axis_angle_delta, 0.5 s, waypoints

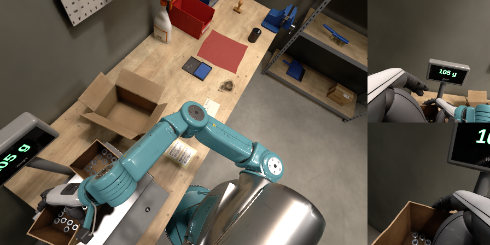R 515 192 1133, -9 57 -82, 99 16 0, 96, tips 15 -13 122, 21 108 123, 4 103 125. L 389 211 1355, 22 -72 -66, -94 -34 7, 96, tips 15 12 123, 21 -106 124, 4 -106 125. Camera 348 25 1678, 9 -40 -91, -84 -53 15

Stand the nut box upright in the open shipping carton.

right position: -1.1 -0.7 5.6; rotation: -0.01 0.05 1.00 1.6; gripper: 8.9; thumb: -0.1 0.4 0.1; index: -0.1 -0.8 0.3; middle: 0.0 -0.7 0.0
left position: 0.0 0.0 0.0
